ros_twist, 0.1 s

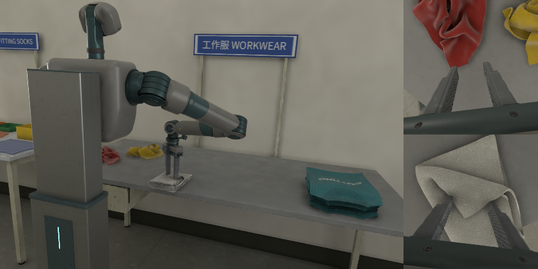R 426 -173 837, 0 0 -100, -58 -82 0, 66. L 590 269 971, 0 0 -100, 82 -58 0, 46. Base. Camera -874 -691 1375, 94 26 -22, 28 -96 5

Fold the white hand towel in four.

right_twist: {linear: {x: -0.001, y: 0.000, z: -0.014}, angular: {x: 0.00, y: 0.00, z: 0.00}}
right_gripper: {position: 0.063}
left_twist: {linear: {x: 0.000, y: 0.000, z: 0.000}, angular: {x: 0.00, y: 0.00, z: 0.00}}
left_gripper: {position: 0.046}
cmd_vel: {linear: {x: 0.000, y: 0.000}, angular: {z: 0.00}}
